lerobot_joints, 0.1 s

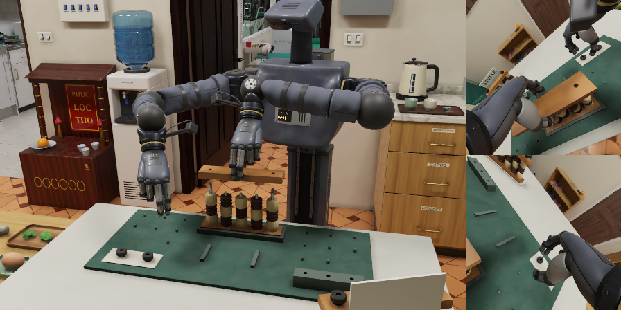R joints 84 38 -78 79 80 -61 6, 667 -156 132, 0 0 -100, 82 57 0, 42, tips 15 18 125, 24 75 125, 7 75 126, -10 40 66, -22 39 60. L joints 96 15 -84 105 61 -101 96, 516 -12 188, 0 0 -100, -98 -20 0, 44, tips 15 -17 124, 23 -76 125, 6 -76 125, -10 -42 56, -22 -42 51. Torso joints 673. Base. Camera 1493 432 630, -85 -40 -35, -43 90 -2
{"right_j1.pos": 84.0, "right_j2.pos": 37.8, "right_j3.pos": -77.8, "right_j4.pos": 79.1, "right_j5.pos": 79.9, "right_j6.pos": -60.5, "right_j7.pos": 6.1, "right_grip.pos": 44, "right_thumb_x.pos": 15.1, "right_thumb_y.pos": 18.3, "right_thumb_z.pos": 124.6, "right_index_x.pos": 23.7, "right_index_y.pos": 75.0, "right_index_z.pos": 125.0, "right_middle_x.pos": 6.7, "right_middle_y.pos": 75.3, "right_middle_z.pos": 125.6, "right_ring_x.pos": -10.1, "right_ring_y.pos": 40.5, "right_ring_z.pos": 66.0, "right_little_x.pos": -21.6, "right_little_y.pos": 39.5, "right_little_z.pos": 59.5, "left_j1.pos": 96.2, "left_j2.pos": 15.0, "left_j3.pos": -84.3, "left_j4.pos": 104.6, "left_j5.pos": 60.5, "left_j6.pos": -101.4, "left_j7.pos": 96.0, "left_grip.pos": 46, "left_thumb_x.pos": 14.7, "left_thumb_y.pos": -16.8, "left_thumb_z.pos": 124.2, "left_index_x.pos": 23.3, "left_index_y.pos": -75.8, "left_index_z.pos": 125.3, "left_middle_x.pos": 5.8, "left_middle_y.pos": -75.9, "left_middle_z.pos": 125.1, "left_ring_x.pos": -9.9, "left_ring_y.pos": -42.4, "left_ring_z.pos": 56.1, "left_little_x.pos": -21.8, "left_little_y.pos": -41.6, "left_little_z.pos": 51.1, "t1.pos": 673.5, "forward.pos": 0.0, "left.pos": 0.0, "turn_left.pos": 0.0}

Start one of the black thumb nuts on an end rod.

{"right_j1.pos": 84.0, "right_j2.pos": 37.9, "right_j3.pos": -77.8, "right_j4.pos": 79.2, "right_j5.pos": 79.8, "right_j6.pos": -60.5, "right_j7.pos": 6.1, "right_grip.pos": 44, "right_thumb_x.pos": 15.2, "right_thumb_y.pos": 18.7, "right_thumb_z.pos": 124.6, "right_index_x.pos": 23.6, "right_index_y.pos": 75.0, "right_index_z.pos": 124.9, "right_middle_x.pos": 6.7, "right_middle_y.pos": 74.5, "right_middle_z.pos": 125.6, "right_ring_x.pos": -10.2, "right_ring_y.pos": 40.4, "right_ring_z.pos": 65.7, "right_little_x.pos": -21.0, "right_little_y.pos": 39.6, "right_little_z.pos": 58.9, "left_j1.pos": 95.7, "left_j2.pos": 14.9, "left_j3.pos": -84.6, "left_j4.pos": 104.8, "left_j5.pos": 60.1, "left_j6.pos": -101.3, "left_j7.pos": 96.4, "left_grip.pos": 30, "left_thumb_x.pos": 16.9, "left_thumb_y.pos": -45.8, "left_thumb_z.pos": 116.5, "left_index_x.pos": 22.6, "left_index_y.pos": -60.5, "left_index_z.pos": 121.5, "left_middle_x.pos": 5.5, "left_middle_y.pos": -60.7, "left_middle_z.pos": 120.4, "left_ring_x.pos": -10.2, "left_ring_y.pos": -41.8, "left_ring_z.pos": 56.1, "left_little_x.pos": -21.4, "left_little_y.pos": -41.6, "left_little_z.pos": 51.0, "t1.pos": 673.6, "forward.pos": 0.1, "left.pos": 0.0, "turn_left.pos": 0.0}
